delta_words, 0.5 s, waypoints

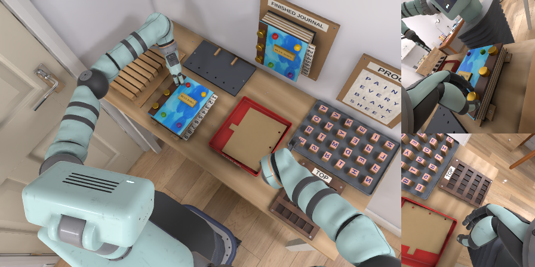R 74 867 228, -38 71 59, 39 71 -59, 20, tips 13 23 104, 20 56 105, 5 56 105. L -205 966 597, -1 100 0, -42 0 91, 22, tips 16 -23 104, 21 -56 105, 5 -58 105. Base. Camera 1029, -12 92 36, 99 12 0

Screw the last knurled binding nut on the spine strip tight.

R right 0 open 1t500499500i501500500m500501500 L down 1 near 1 ccw 25 open 2t499502499m500500500 B500500500
